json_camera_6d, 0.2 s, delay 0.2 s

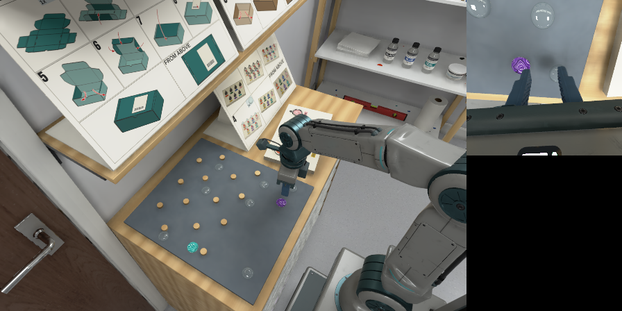R 159 90 859, 3 65 76, 37 -71 59, 37. Base. Camera 763, -4 -65 -76
{"arm": {"position": [0.159, 0.090, 0.859], "rotation": [-0.928, -0.261, 0.264, 0.370, -0.715, 0.594], "gripper": 0.037}, "base": [0.000, 0.000, 0.000]}

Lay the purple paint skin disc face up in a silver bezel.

{"arm": {"position": [0.142, 0.120, 0.844], "rotation": [-0.929, -0.261, 0.264, 0.370, -0.711, 0.598], "gripper": 0.037}, "base": [0.000, 0.000, 0.000]}
